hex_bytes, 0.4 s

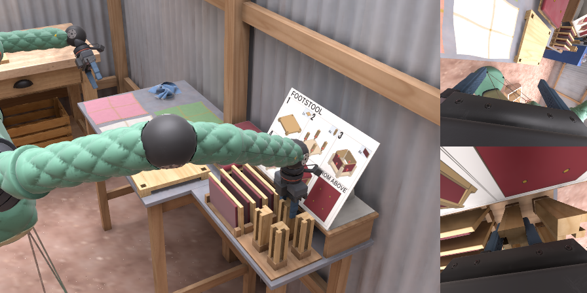R 217 980 1196, 0 100 0, 48 0 -88, 40. L -503 852 1862, 43 76 -49, 37 -64 -67, 110. Base. Camera 1103, 0 53 85, 100 -1 0

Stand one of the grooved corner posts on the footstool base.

7FE7F6782800800800BAC800800800800800800000800800800
